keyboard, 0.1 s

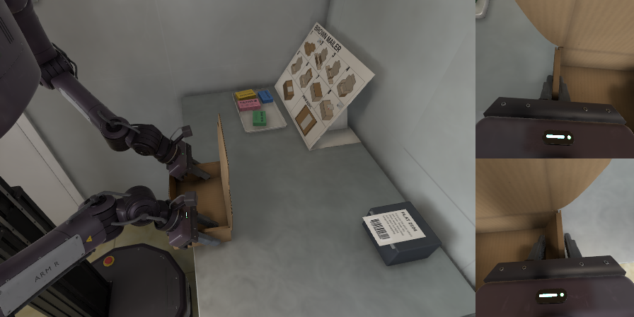R -75 626 358, 66 74 11, 15 0 -99, 39. L -114 631 566, 66 75 9, 15 0 -99, 9. Base. Camera 1456, -2 71 71, 100 2 0

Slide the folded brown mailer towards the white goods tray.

R> r1 s2 x39 L> x9
